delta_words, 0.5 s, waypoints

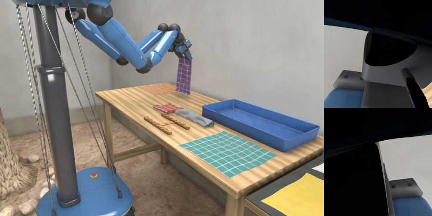R 186 195 1595, 49 79 36, 68 -61 41, 3. L 130 190 1675, 54 78 31, -66 62 -43, 4. Base. Camera 478, 0 32 95, 100 -1 0

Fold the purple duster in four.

R left 58 down 2 near 38 tipaway 2 tipright 3 open 2 L left 58 down 3 near 38 tipaway 1 tipright 3 open 2 B500500500
